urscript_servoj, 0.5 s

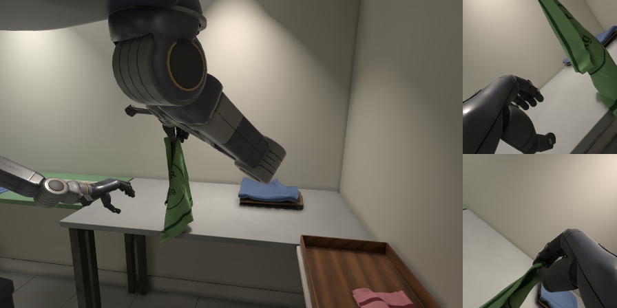R joints 23 56 -76 107 5 -73 57, 550 12 1115, 45 12 -88, 85 23 47, 0, tips 15 51 119, 19 58 126, 3 55 125, -12 51 122, -27 52 109. L joints 76 58 -139 96 -74 -34 131, 480 176 895, 57 -20 -80, -75 27 -60, 54, tips 15 -12 124, 21 -81 125, 4 -81 125, -13 -82 121, -28 -84 109. Torso joints 682. Base. Camera -263 -401 1259, 95 24 -21, 25 -97 2
servoj([0.4084, 0.9813, -1.3323, 1.8662, 0.0927, -1.2729, 0.9947]) # right
rq_move(255) # right
set_thumb([0.015, 0.051, 0.119]) # right
set_index([0.019, 0.058, 0.126]) # right
set_middle([0.003, 0.055, 0.125]) # right
set_ring([-0.012, 0.051, 0.122]) # right
set_little([-0.027, 0.052, 0.109]) # right
servoj([1.3227, 1.0070, -2.4290, 1.6745, -1.2915, -0.6012, 2.2848]) # left
rq_move(111) # left
set_thumb([0.015, -0.012, 0.124]) # left
set_index([0.021, -0.081, 0.125]) # left
set_middle([0.004, -0.081, 0.125]) # left
set_ring([-0.013, -0.082, 0.121]) # left
set_little([-0.028, -0.084, 0.109]) # left
set_torso([0.682])
set_base([0.000, 0.000, 0.0000])

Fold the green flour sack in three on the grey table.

servoj([0.4002, 0.9965, -1.3174, 1.8735, 0.1103, -1.2905, 0.9900]) # right
set_thumb([0.019, 0.072, 0.107]) # right
set_index([0.020, 0.036, 0.116]) # right
set_middle([0.004, 0.047, 0.121]) # right
servoj([1.3288, 1.0212, -2.4233, 1.6985, -1.2679, -0.5967, 2.2649]) # left
rq_move(110) # left
set_index([0.021, -0.082, 0.125]) # left
set_middle([0.004, -0.082, 0.125]) # left
set_ring([-0.013, -0.082, 0.122]) # left
set_torso([0.657])
set_base([0.000, 0.000, 0.0002])
